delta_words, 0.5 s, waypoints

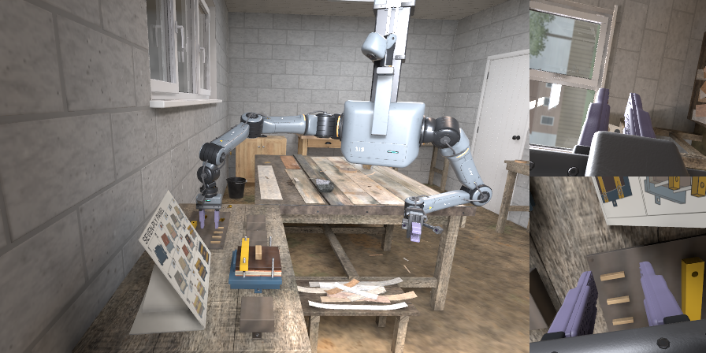R -206 489 1168, 0 100 0, -100 0 -3, 46. L 551 458 1042, -39 1 -92, 0 100 1, 20. Base. Camera 597, 1 24 97, 100 -3 0

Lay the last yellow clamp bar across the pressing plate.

R left 111 down 51 away 130 tipaway 0 L right 0 B500500500
